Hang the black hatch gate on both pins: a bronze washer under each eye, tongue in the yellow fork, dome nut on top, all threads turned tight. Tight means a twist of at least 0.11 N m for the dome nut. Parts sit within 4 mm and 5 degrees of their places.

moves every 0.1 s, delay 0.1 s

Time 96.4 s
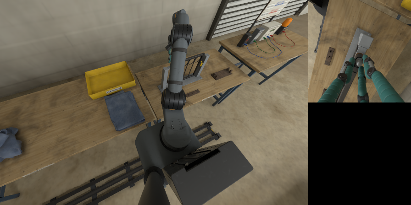C560 R535645433500600500400500498027e528565375

R500500500500448500500
R500501500500447500500
R500500500500448500500
R500500500500448500500
R500500500500452500483
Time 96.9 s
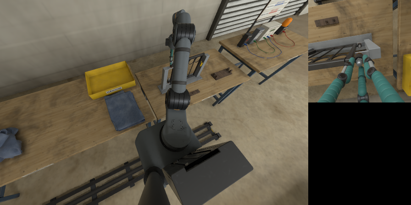C560 R535645433500600500458500409027e531564374

R500500500500470500500
R500500500500488500500
hold
R500500500500503500500
R500500500499522500500
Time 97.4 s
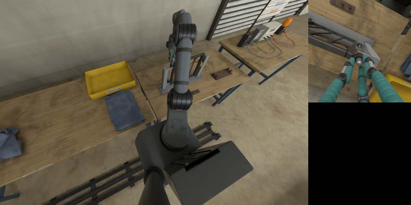C560 R535645433500600500504500400027e532564374

R500500500499543500500
R500501500500552500500
R500500500500554500500
R500500500500554500500
R500500500500554500500
